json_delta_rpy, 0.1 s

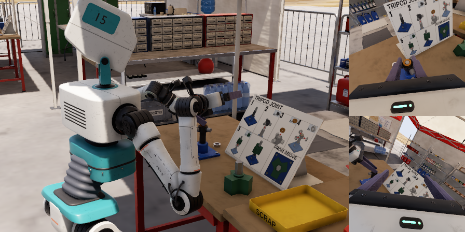R 338 -362 343, 94 31 -13, 33 -87 36, 128. L 488 -118 158, 64 -52 -56, -63 -77 0, 36. Base. Camera -730 -1340 743, 62 72 -31, 76 -65 0

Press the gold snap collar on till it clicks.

{}
